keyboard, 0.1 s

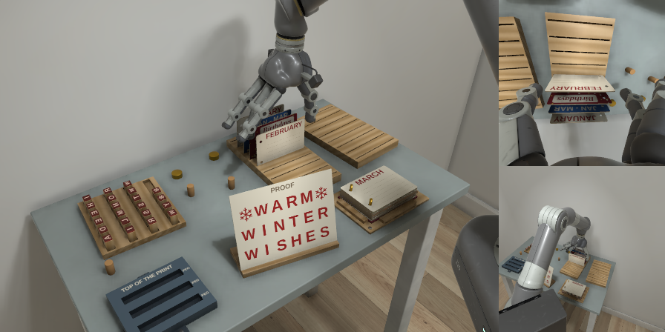R 62 579 936, -7 100 -5, -84 -9 -53, 145, tips 0 -85 176, 30 124 157, 0 83 178, -30 124 157. Base. Camera 692, -1 60 80, 100 2 0

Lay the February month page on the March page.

> f4
